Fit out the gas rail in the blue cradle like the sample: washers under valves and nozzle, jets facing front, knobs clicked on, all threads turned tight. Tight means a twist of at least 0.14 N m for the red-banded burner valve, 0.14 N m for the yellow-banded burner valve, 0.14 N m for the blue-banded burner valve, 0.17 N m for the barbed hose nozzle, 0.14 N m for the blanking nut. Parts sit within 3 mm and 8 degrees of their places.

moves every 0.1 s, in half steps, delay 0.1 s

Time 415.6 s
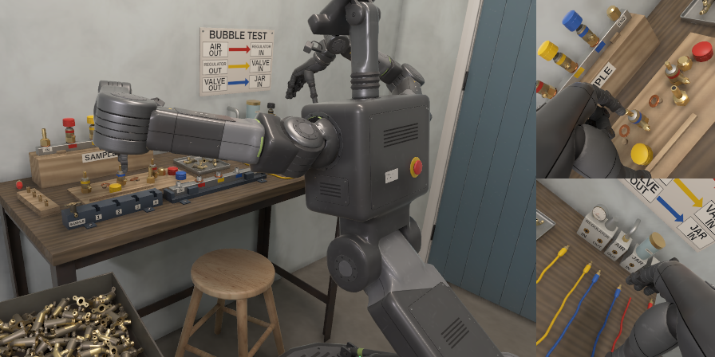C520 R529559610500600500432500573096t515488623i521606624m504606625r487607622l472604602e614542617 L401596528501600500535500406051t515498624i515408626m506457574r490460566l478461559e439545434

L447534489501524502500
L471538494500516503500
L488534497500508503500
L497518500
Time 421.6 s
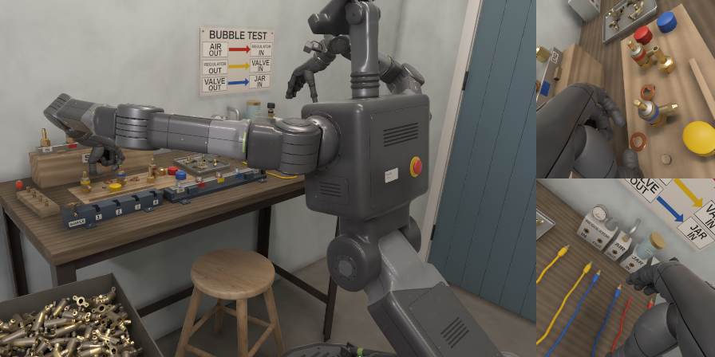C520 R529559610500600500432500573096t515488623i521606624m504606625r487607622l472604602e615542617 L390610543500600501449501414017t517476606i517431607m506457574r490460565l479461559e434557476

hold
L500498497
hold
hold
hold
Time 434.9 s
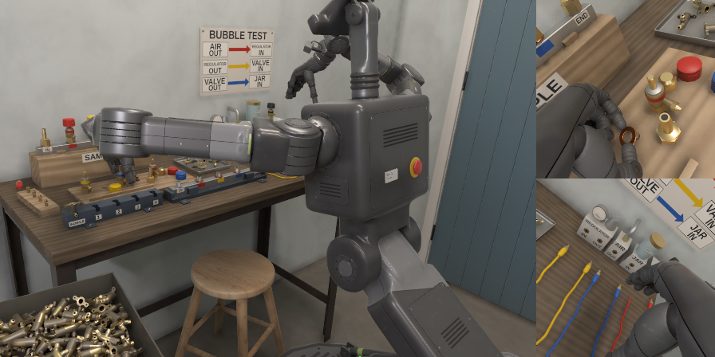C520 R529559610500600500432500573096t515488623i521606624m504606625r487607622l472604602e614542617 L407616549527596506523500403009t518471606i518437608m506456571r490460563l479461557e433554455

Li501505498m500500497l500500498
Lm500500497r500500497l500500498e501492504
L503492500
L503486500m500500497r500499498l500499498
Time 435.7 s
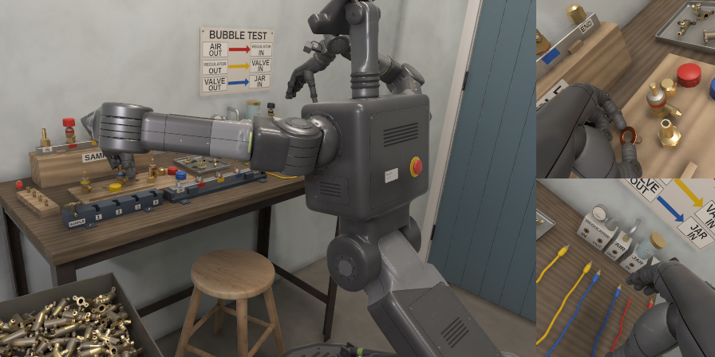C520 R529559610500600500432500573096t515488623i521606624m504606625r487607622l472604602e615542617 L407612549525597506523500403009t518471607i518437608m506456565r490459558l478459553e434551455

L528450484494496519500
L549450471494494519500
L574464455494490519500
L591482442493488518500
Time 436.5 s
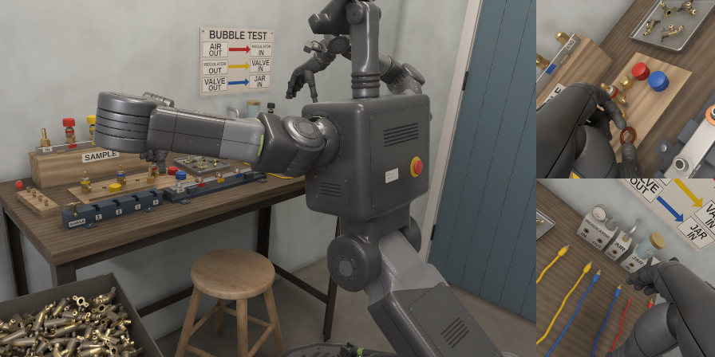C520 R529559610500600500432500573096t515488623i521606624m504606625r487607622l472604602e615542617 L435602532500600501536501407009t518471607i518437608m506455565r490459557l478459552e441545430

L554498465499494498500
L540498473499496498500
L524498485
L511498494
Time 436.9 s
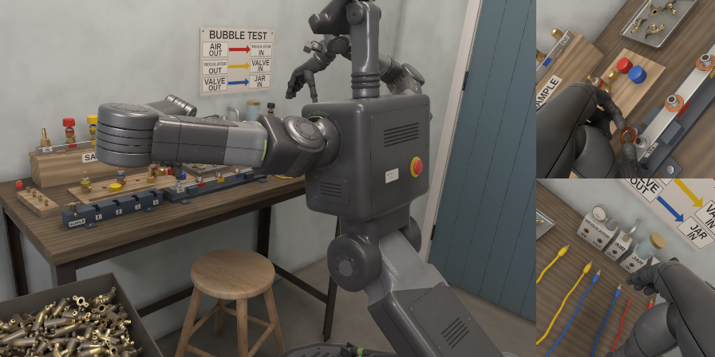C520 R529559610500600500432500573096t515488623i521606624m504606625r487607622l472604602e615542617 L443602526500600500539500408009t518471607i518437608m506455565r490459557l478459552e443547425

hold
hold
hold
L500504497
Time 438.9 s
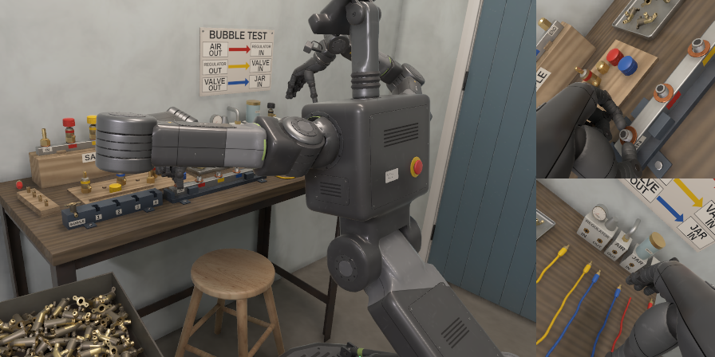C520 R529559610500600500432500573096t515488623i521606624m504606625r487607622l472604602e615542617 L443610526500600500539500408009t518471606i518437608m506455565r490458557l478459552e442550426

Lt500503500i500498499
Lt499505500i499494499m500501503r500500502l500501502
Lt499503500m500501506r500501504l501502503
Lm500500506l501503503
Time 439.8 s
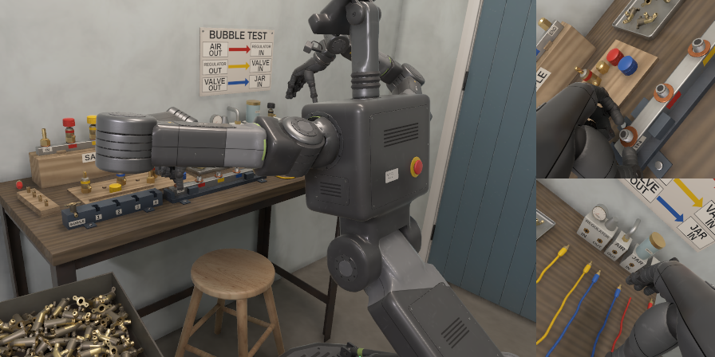C520 R529559610500600500432500573096t515488623i521606624m504606625r487607622l472604602e615542617 L443610526500600500539500408017t517475606i517431607m506456574r490460563l479462558e442550426

L502496499r500500502l500500501
L502484499r500500502
L500472503l500499501
L496466511500502500500
L491468522500504500500l500499501
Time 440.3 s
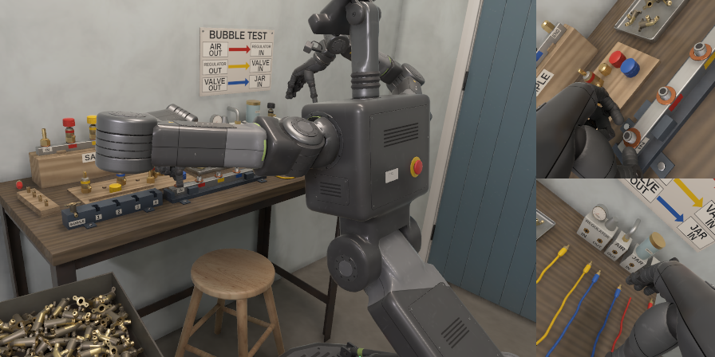C520 R529559610500600500432500573096t515488623i521606624m504606625r487607622l472604602e615542617 L442606526500600500539500408017t517475606i517431607m506456574r490460565l479461559e442549426

L489476526500506500500
L488488524
L494494515500502500500
hold
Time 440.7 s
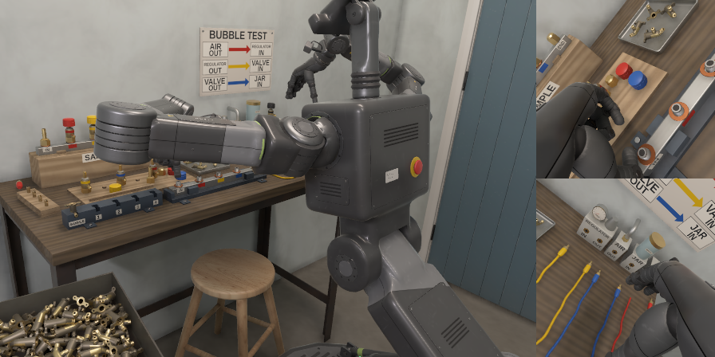C520 R529559610500600500432500573096t515488623i521606624m504606625r487607622l472604602e615542617 L440603531500600500536500407017t517475606i517431607m506456574r490460566l479461560e440547431

hold
hold
hold
Lt501502504i499497506m500500504
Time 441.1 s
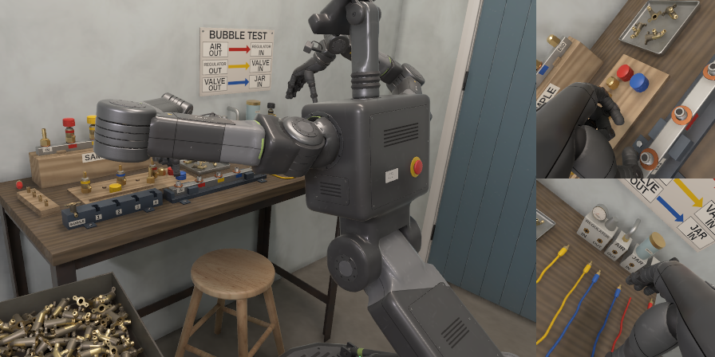C520 R529559610500600500432500573096t515488623i521606624m504606625r487607622l472604602e615542617 L440602532500600500536500407017t517475606i517431607m506456574r490460566l479461560e440547431

Lt501511513i500485515m499495522
Lt502525517i501472517m498477542
Lt500532512i506471510m499446545
Lt498525504i506480501m498444528
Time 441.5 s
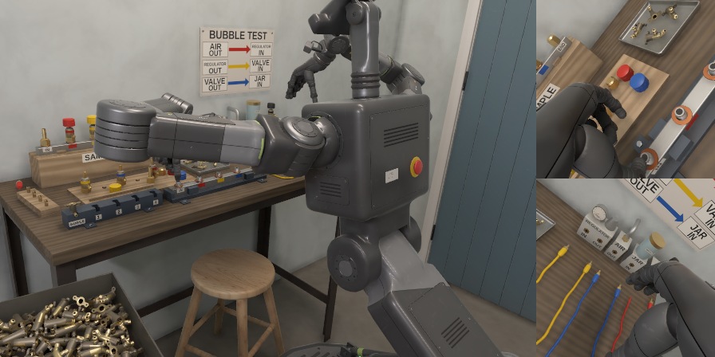C520 R529559610500600500432500573096t515488623i521606624m504606625r487607622l472604602e615542617 L440602532500600500536500407064t518498624i518403626m504435617r490460566l479461560e440547431

Lt497513500i506491499m502462508
Lt498505499m502483500
hold
hold
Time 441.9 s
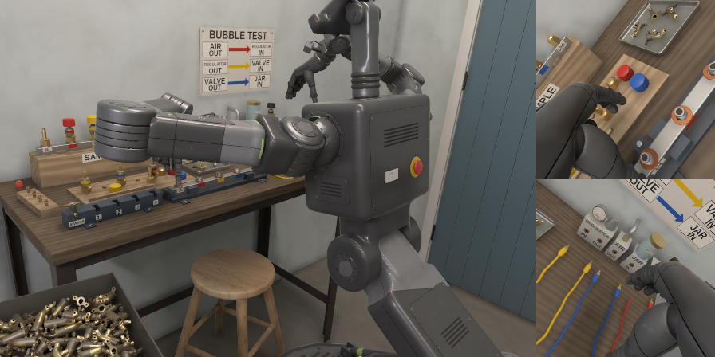C520 R529559610500600500432500573096t515488623i521606624m504606625r487607622l472604602e615542617 L440602532500600500536500407096t515511623i524394624m506395625r490460566l479461560e440547431

L496488505t500496501i500508501m500506500
L494480515t500490501i500514501m500511500
L485478534t500485501i500515501m500511500
L477484550t499487500i500512500m500511500e486476548
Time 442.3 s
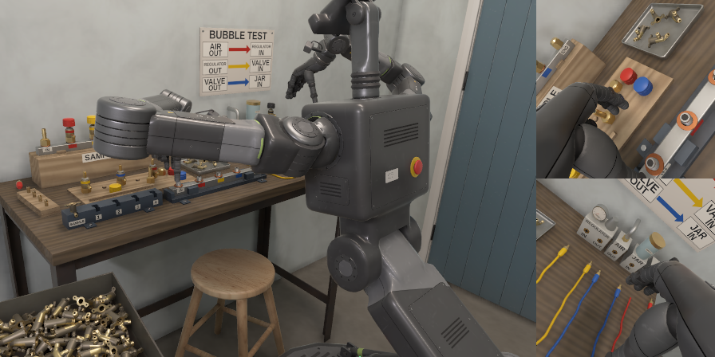C520 R529559610500600500432500573096t515488623i521606624m504606625r487607622l472604602e615542617 L438600535500600500536500407081t516502625i524407625m506404626r490460566l479461560e439545434

L467490567501502502500t499489500i500512500m500512500e485470566
L461494579t500488500i500512500m500512500
L458500584t500486500i500512500m500512500
L458504584t500489500i500511500m500512500
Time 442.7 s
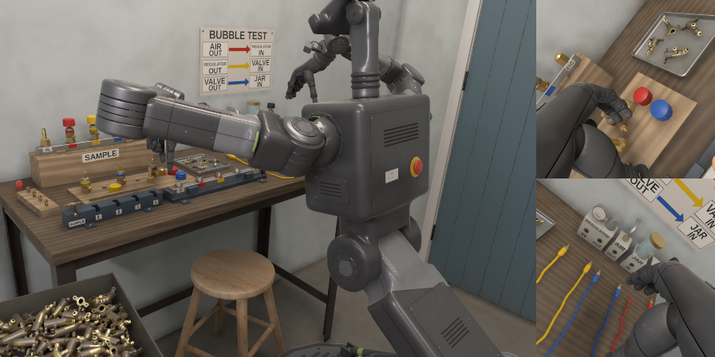C520 R529559610500600500432500573096t515488623i521606624m504606625r487607622l472604602e615542617 L430599550500600500535500406052t515487625i524422625m506418626r490460566l479461560e436540449

L463512575t500490500i500505500m500512500
L471518559t500498500i500504500m500506500
L480524537t500498500i500502500m500504500e497504547
L490524520
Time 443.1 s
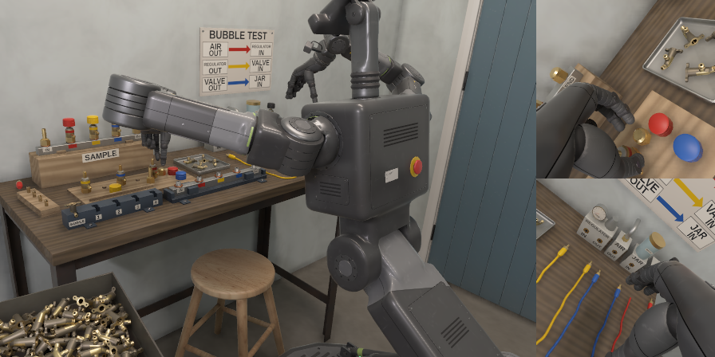C520 R529559610500600500432500573096t515488623i521606624m504606625r487607622l472604602e615542617 L424603563500600500535500406036t515480624i524429625m506428626r490460566l479461560e435541463

L496514508t500495499i499503499m500504499r500499499l500500499
Lt500499500i500501500m500501500r500500501l501500500
L500498497500500500500t500496499i500502499m500502499r500500499l500500499
Lt500500501i500499500m500498500r500500501l500500501
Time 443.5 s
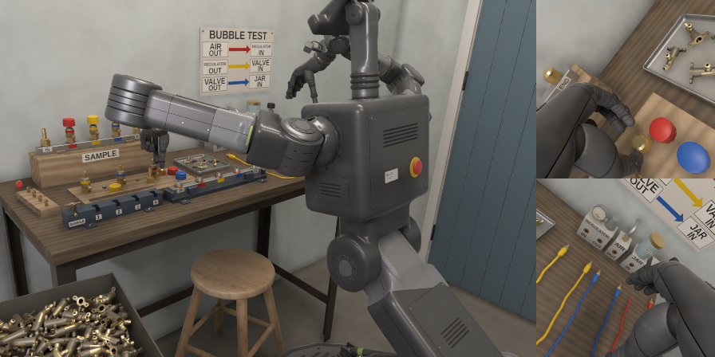C520 R529559610500600500432500573096t515488623i521606624m504606625r487607622l472604602e615542617 L423605564500600500535500406030t515476624i524431625m506431625r490460565l479461559e435541464

hold
hold
hold
Lt500500499
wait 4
L500508500
L500520500
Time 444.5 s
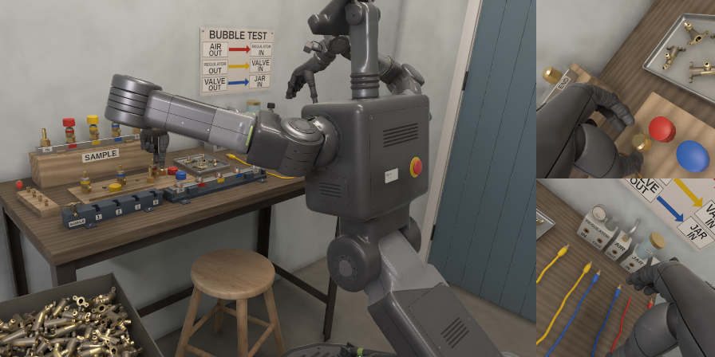C520 R529559610500600500432500573096t515488623i521606624m504606625r487607622l472604602e615542617 L423605564500600500535500406032t515477624i523430625m506429625r490460566l478461560e435541464

L500526500
L502524499
L502520499
L502514499
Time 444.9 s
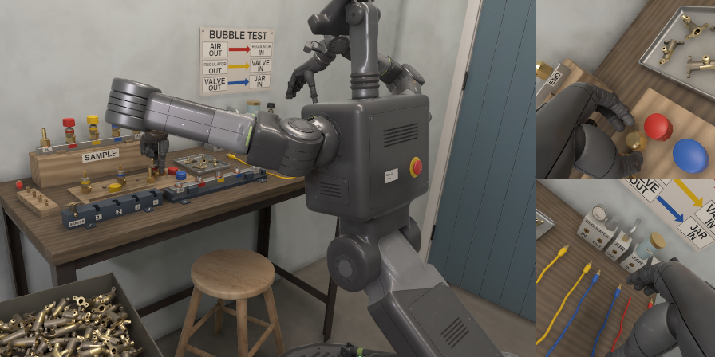C520 R529559610500600500432500573096t515488623i521606624m504606625r487607622l472604602e615542617 L423611564500600500535500406032t515477624i523430625m506429625r490460566l478461560e434544465

hold
hold
hold
Lt500496500i500503500m500505500
hold
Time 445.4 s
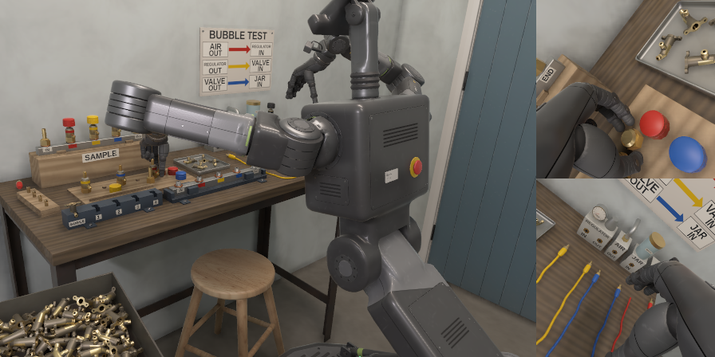C520 R529559610500600500432500573096t515488623i521606624m504606625r487607622l472604602e615542617 L423612565500600500535500406032t515477624i523430625m506429625r490460566l478461560e434544465

Li500503500
Lt500497500i500503500m500505500
Lt500497500i500503500
Li500503500m500505500
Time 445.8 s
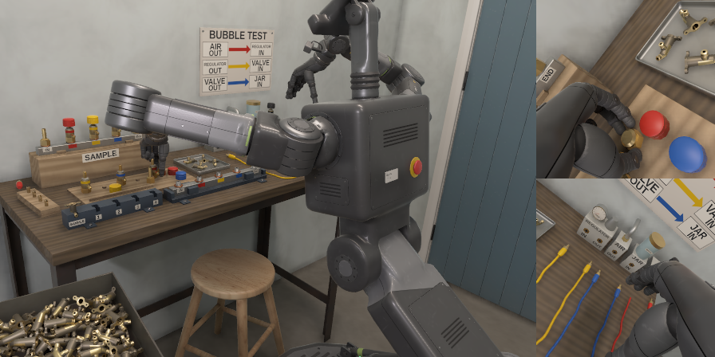C520 R529559610500600500432500573096t515488623i521606624m504606625r487607622l472604602e615542617 L423612565500600500535500406022t515472624i523434625m506436625r490460566l478461560e434544465

Lt500497500i500503500m500505500
Lt500497500i500503500m500505500
Lt500501500i500504500m501500500
Lt500499500i500499500m500501499
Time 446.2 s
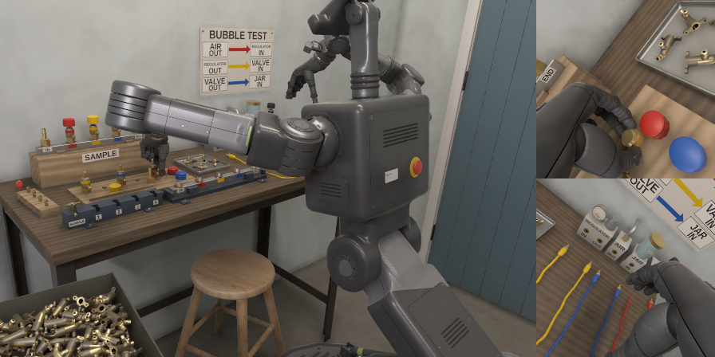C520 R529559610500600500432500573096t515488623i521606624m504606625r487607622l472604602e615542617 L423612565500600500535500406017t515471624i524437625m506440626r490460566l478461560e434544465

Lt501493498i500501499m500503498r500500499l501500499
Lt501486497i499503499m499506498r500500497l501500497
Lt501489497i499505499
Lr500500497l501500497
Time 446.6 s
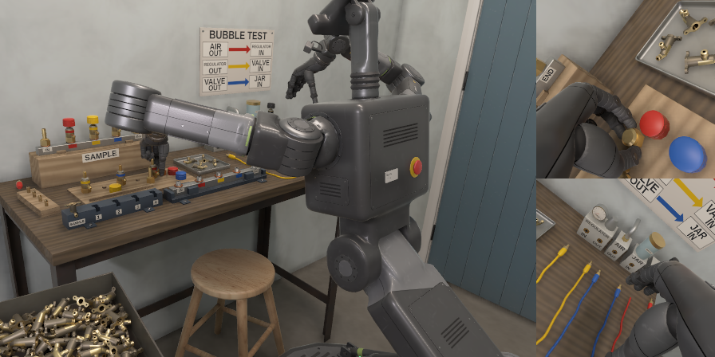C520 R529559610500600500432500573096t515488623i521606624m504606625r487607622l472604602e615542617 L423612565500600500535500406015t516469624i524436625m506441625r490460564l479461558e434544465

Lt500491497i499507498m500505498r500500497l501500497
Lr500500497
Lr500500497l500500498
L503490498500498500500t500491498r500500497l500500498
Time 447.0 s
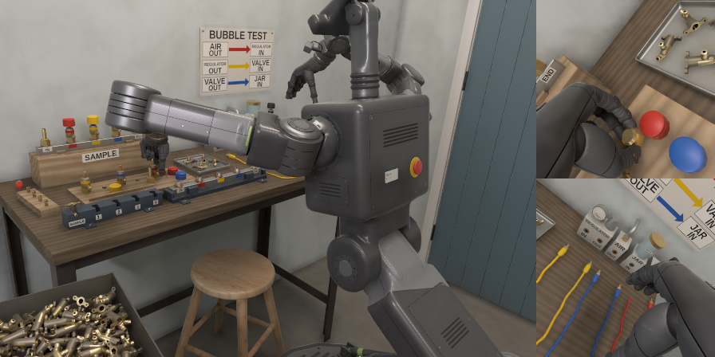C520 R529559610500600500432500573096t515488623i521606624m504606625r487607622l472604602e615542617 L423612565500600500535500406014t515469624i523437625m506442625r490460561l479461555e434544465

L503474498500496500500
L509454498500492500500i499505499r500499497l500499498
L518442501500486500500e507466500
L540440503500478500500
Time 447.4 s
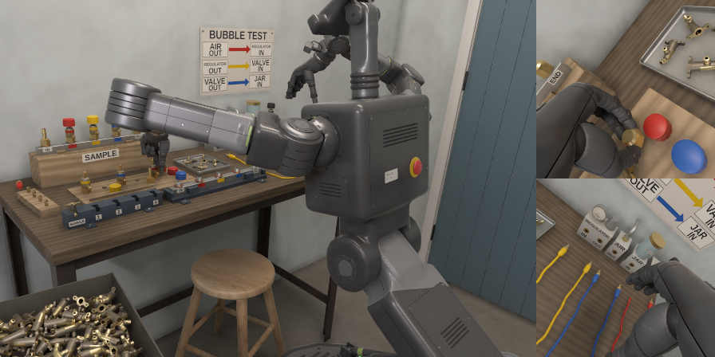C520 R529559610500600500432500573096t515488623i521606624m504606625r487607622l472604602e615542617 L424606564500600500539500408015t515469624i523437625m506442625r491460558l479460553e435540465

L563448508500468500500r499499499l500499499
L582464509500460500500
L594480510500456500500t501489497i499506498r499499499
L600490510500452500500t501487496i499507498m500505498r500498499l500499499
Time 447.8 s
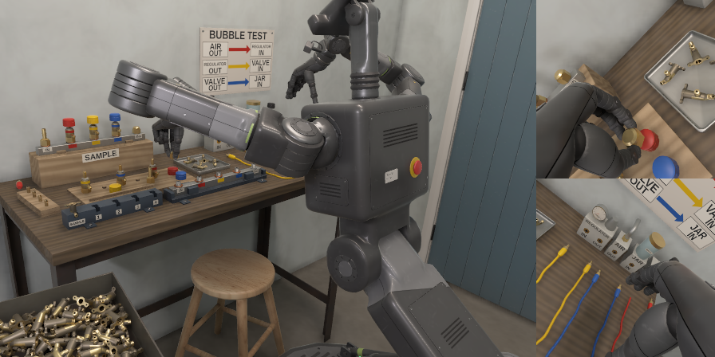C520 R529559610500600500432500573096t515488623i521606624m504606625r487607622l472604602e614542618 L437597566500600500559500419015t515469624i523437625m506442625r490459557l478459551e437533471

L601496512500452500500t501486496i499508498m500506498e530462587
L601496512500450500500
L602498509500450500500
L602500509499450498500i499508497
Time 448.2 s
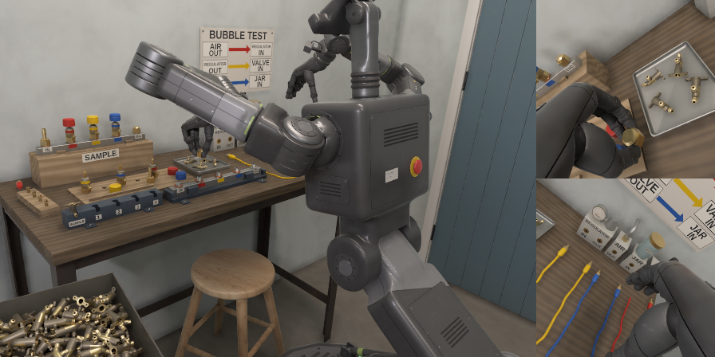C520 R529559610500600500432500573096t515488623i521606624m504606625r487607622l472604602e615542617 L458596569500600501583501444014t515469624i523437626m506442625r490457556l478458551e444526489

L599498509499452498500e561480602
L594498510500454500500
L589498509500458500500
L576496505500462500500
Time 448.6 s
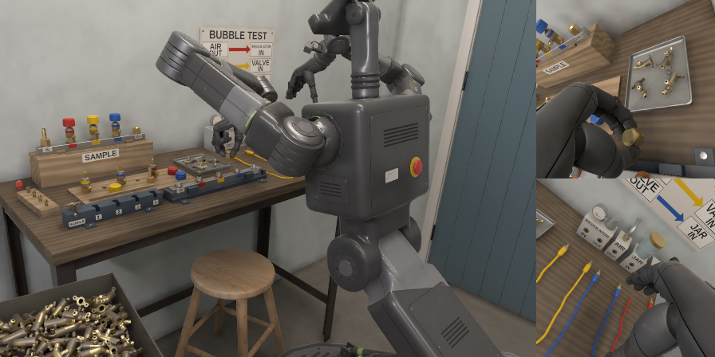C520 R530559610500600500432500573096t515488623i521606624m504606625r487607622l472604602e614542617 L478597571499600500597501474014t515469624i524438625m506442625r490457556l478458551e457523508

L562498503500470500500
L550498503500476500500
L542498503500478497500t500488497i499506498m500505498
L531498502500484497500t500491497i499505498m500503498
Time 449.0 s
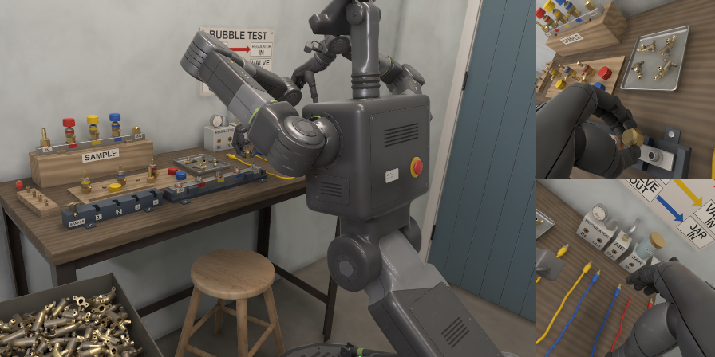C520 R530559610500600500432500573096t515488623i521606624m504606625r487607622l472604602e614542618 L490597572499600500600501495014t515469624i524438625m506442625r490457556l478458551e465523518

L516498498
L503498498500498500500
hold
hold
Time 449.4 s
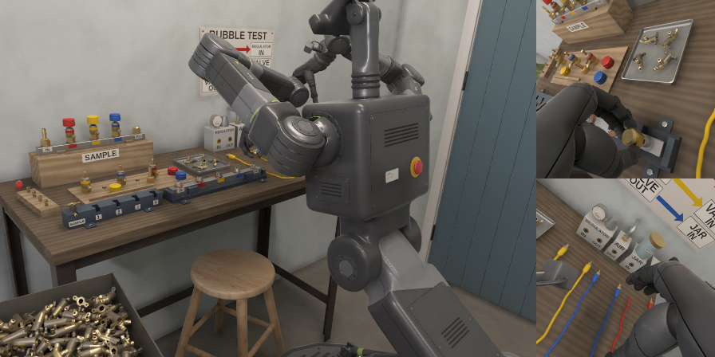C520 R530559610500600500432500573096t515488623i521606624m504606625r487607622l472604602e614542618 L493597573500600500600500501014t515469624i524437625m506441625r490457556l478458551e467524519

L499504498500502500500
L499510498500504500500
L498516497500506500500
L499516496
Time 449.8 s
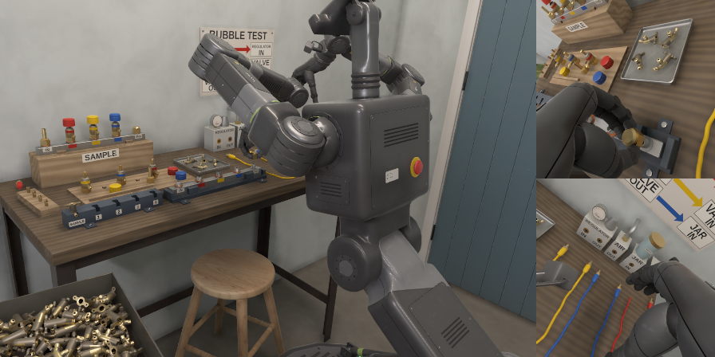C520 R530559610500600500432500573096t515488623i521606624m504606625r487607622l472604602e614542618 L493598573500600500600500499014t515469624i524437625m506441625r490457556l478458551e466525520

L499516496e505504506
L500514497
L499510498
L500510497
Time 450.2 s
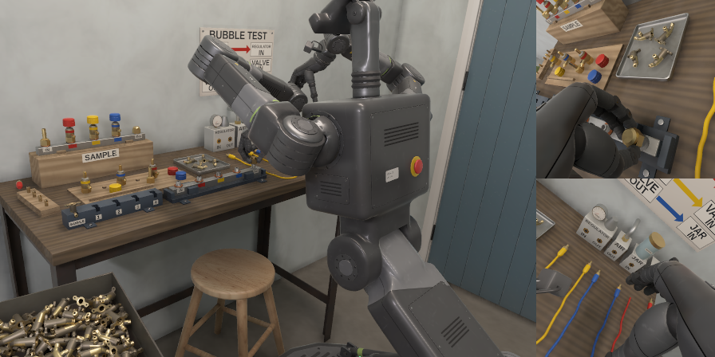C520 R530559610500600500432500573096t515488623i521606624m504606625r487607622l472604602e615542617 L493602572500600500600500498014t515469624i524437625m506441625r490457556l478458551e467526520

L499508498
L500508497
L500504497
Lt501489498
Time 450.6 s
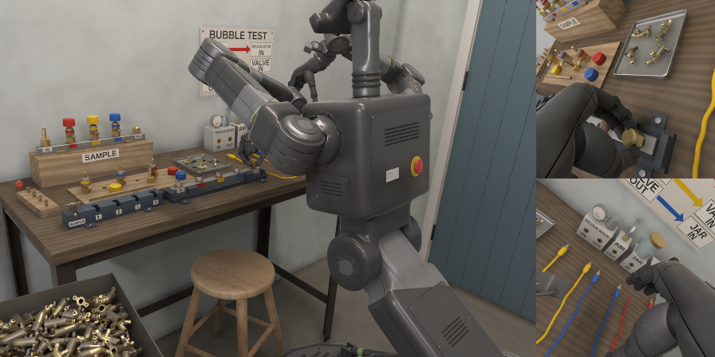C520 R530559610500600500432500573096t515488623i521606624m504606625r487607622l472604602e615542617 L493604572500600500600500498014t515469624i523438625m506442625r490457556l478458551e467527521

Lt501488497i499506499m500504499
Lt502486496i499507498m500505498
L500502497500502500500i499508498m500506498
L499502498500510500500t502486496
L499502498500522500500
L499502498500540500500
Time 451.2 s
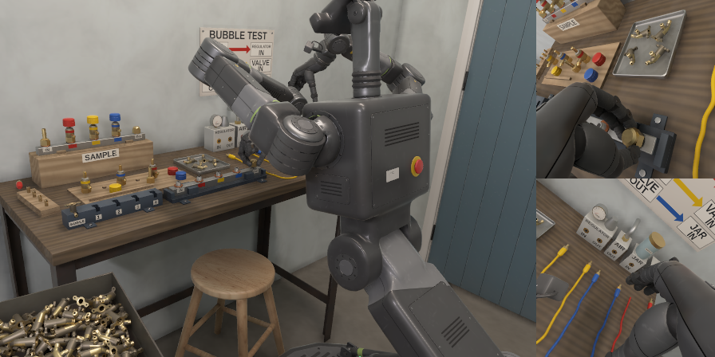C520 R530559610500600500432500573096t515488623i521606624m504606625r487607622l472604602e615542617 L493604572500600500600500493014t515469624i524438625m506442625r490457556l478458551e466526520

L499502498500558500500
L497502500500578500500e458492454
L497502500502596499500
L497502500502604499500e438500424
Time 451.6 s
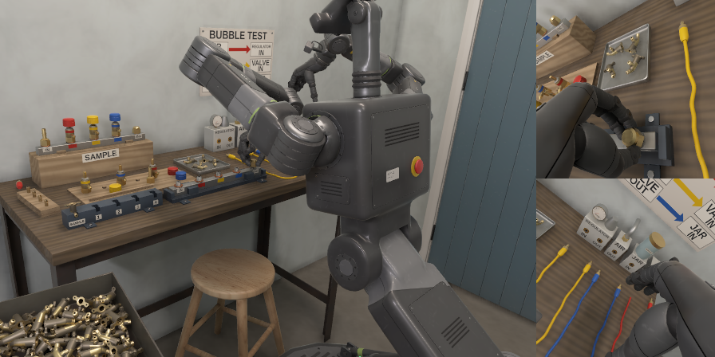C520 R530559610500600500432500573096t515488623i521606624m504606625r487607622l472604602e614542617 L493604573499600500587500451014t515469624i524438625m506442625r490457556l478458551e458525511

L499502498500600500500t501489497i499505499m500503499
L499500498500564500500t500496499i500502500m500501500
L500500497500528500500t500501500i500499500m500499500
Lm500498500
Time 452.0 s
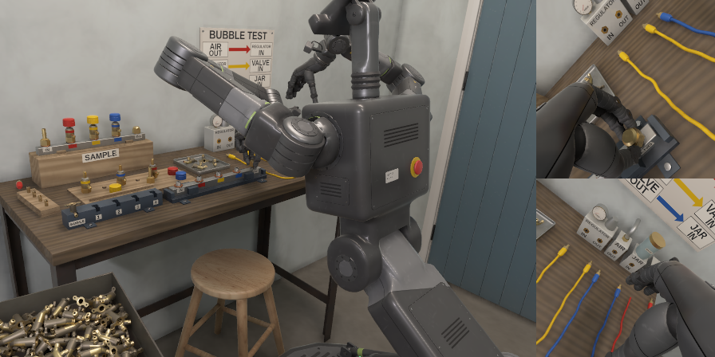C520 R529559610500600500432500573096t515488623i521606624m504606625r487607622l472604602e614542617 L492604573500600500549500413015t515470624i524437625m506442625r490457556l478458551e450526501

Lt500502500i500498500m500497500
Lt500502500i500498500m500497500
L500498497t500506500i500494500m500492500r500501501l500501501
Lt500508500i500491500m500487500r500501502
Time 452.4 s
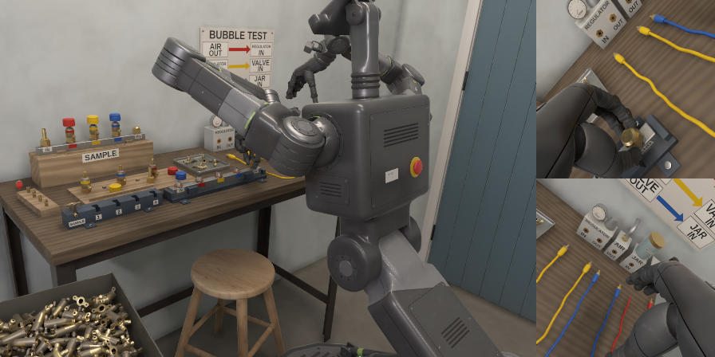C520 R530559610500600500432500573096t515488623i521606624m504606625r487607622l472604602e615542617 L492604573500600500548500412020t515472624i524435625m506439625r490457556l478458551e450526501

Lt500506500i500494500m500489500r500502506l501502505
Li500497500m500494500r500501504l501501503
Li500499500r500503505l501502506
Lr500502503
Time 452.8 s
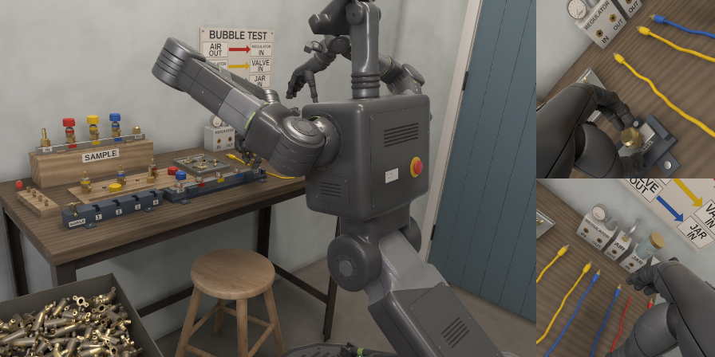C520 R530559610500600500432500573096t515488623i521606624m504606625r487607622l472604602e614542617 L492604573500600500548500412036t515479624i524428625m506427625r490459561l479460555e450526501

L497498500t500503500i500497500m500498500r500501503l500501504
L481496512m500497500r500500502
L465494523t500503500i500497500
L461494531t500504500i500496500m500496500r500499501
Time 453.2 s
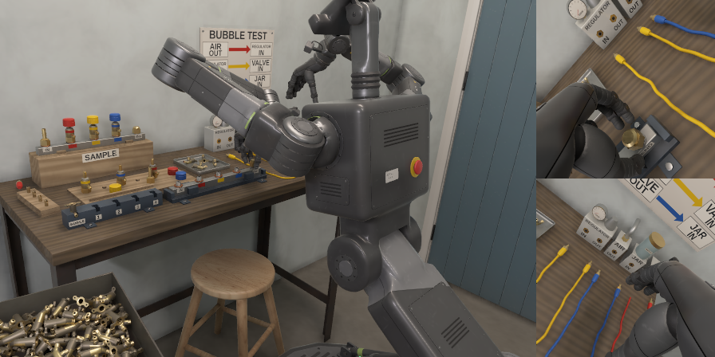C520 R530559610500600500432500573096t515488623i521606624m504606625r487607622l472604602e614542617 L490604575499600500548500412041t515481624i524425625m506425625r490461564l478461559e449527500

L469496535t500501500i500497500m500498500r500499501e501502504
L488498541t501501500i500495500m500495500r500499501
L511498542
L529500526t503505500i500495500m500494500
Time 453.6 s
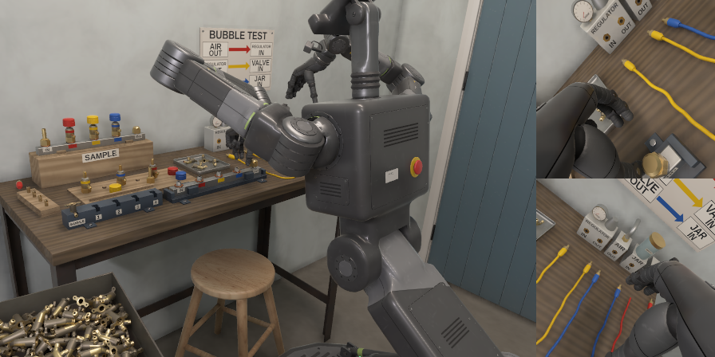C520 R529559610500600500431500573096t515488623i521606624m504606625r487607622l472604602e614542617 L485604582500600500548500412050t513486624i524421625m506421625r490460565l478461559e450528503

L536498505t504504500i500498500m500498500
L535498484t504509500i500496500m500496500
L523500468t503511500
L506502461t500512500
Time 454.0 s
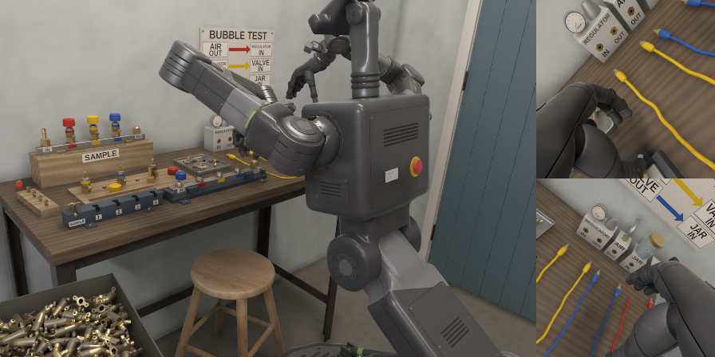C520 R530559610500600500432500573096t515488623i521606624m504606625r487607622l472604602e615542617 L491603584500600500548500412053t518485624i524416625m506416625r490460566l478461559e452528506

L487500462t497512500
L471500474t495508500e484496472
L464500489t495503500
L470500510t497497500
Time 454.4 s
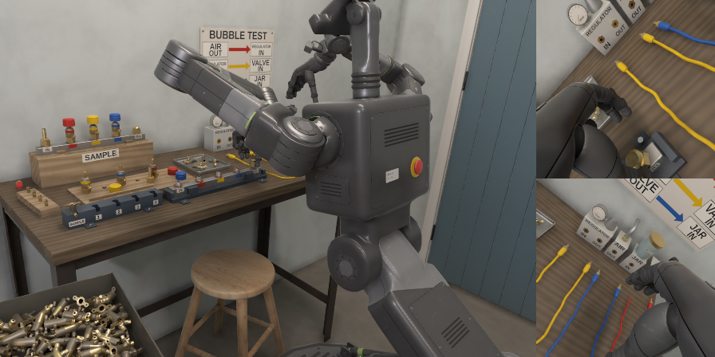C520 R529559610500600500432500573096t515488623i521606624m504606625r487607622l472604602e614542618 L488604578500600500548500412069t517499624i524415625m506415625r490460566l478461559e449527501

L479498526t499494500
L497498532t500493500
L512496533t502491500
L530498520t504492500
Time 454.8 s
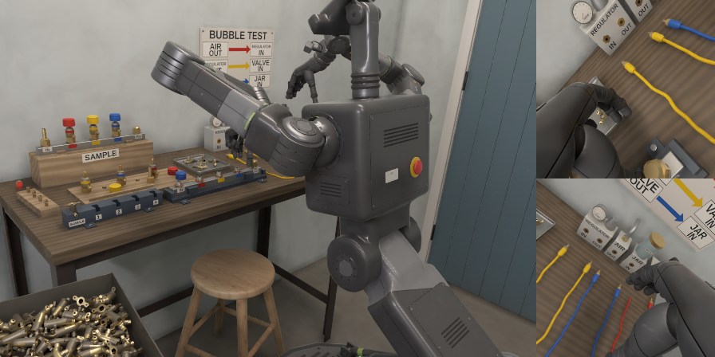C520 R529559610500600500432500573096t515488623i521606624m504606625r487607622l472604602e614542617 L485604583499600500548500412066t510496624i524415625m506415625r490460566l478461559e450529504

L540498503t507495501
L538500481t508499501e514488512
L528500467t507504501e502488496
L507500460t503509501
